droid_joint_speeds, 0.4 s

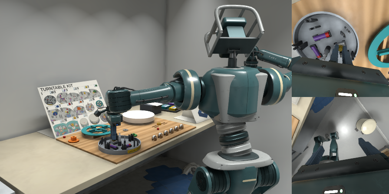R joints 124 74 -93 126 -63 108 -123, 306 -294 264, -1 1 -100, 0 -100 -1, 110. L joints 94 113 -104 119 -97 82 -77, 244 506 50, 1 0 -100, 99 10 1, 13. Torso joints 387. Base. Camera -1096 687 531, 95 -25 -20, -25 -97 1

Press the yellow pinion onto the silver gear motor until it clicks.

[0.00, -0.02, 0.00, -0.01, 0.01, 0.00, 0.01, 0.00, 0.06, -0.01, -0.09, -0.02, -0.03, -0.02, -0.01, 1.00, -0.003, 0.000, 0.000, 0.000]
